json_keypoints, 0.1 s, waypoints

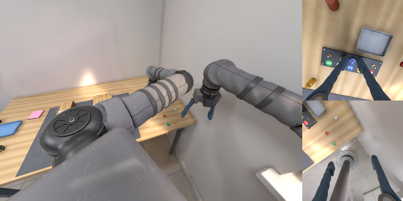R 473 136 1002, 0 0 -100, 66 -75 0, 124. L 529 522 830, 0 0 -100, -33 -94 0, 35. Camera 76 60 1430, 49 52 -70, 73 -68 0
{"right": {"points": [472.5, 135.4, 1122.2, 425.3, 189.8, 1002.2, 519.8, 81.2, 1002.2]}, "left": {"points": [529.0, 522.5, 949.7, 519.9, 496.1, 829.8, 538.1, 548.2, 829.6]}}

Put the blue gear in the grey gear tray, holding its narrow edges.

{"right": {"points": [472.6, 135.5, 1122.2, 425.4, 189.8, 1002.2, 519.9, 81.2, 1002.2]}, "left": {"points": [529.3, 523.0, 940.7, 520.5, 496.8, 820.7, 538.7, 548.9, 820.7]}}
